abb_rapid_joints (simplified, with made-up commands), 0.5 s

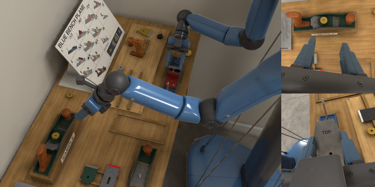R joints 35 -8 93 55 -106 -106, 371 -203 103, 19 82 -54, 97 -22 0, 50. L joints -5 25 90 0 -80 159, 695 161 253, 57 -5 -82, -38 -90 -21, 50. Torso joints 845. Base. Camera 455 839 1269, 4 -60 -80, -100 -6 0
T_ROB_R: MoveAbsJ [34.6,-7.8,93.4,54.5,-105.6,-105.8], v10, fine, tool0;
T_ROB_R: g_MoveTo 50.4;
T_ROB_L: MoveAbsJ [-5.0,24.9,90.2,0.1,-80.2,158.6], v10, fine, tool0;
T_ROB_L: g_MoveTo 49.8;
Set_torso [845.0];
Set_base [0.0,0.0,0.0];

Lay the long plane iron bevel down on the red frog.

T_ROB_R: MoveAbsJ [32.7,-8.1,92.1,54.6,-103.1,-106.1], v30, fine, tool0;
T_ROB_R: g_MoveTo 44.3;
T_ROB_L: MoveAbsJ [-5.0,24.9,90.3,0.1,-80.2,158.6], v10, fine, tool0;
Set_base [-0.1,0.1,0.0];
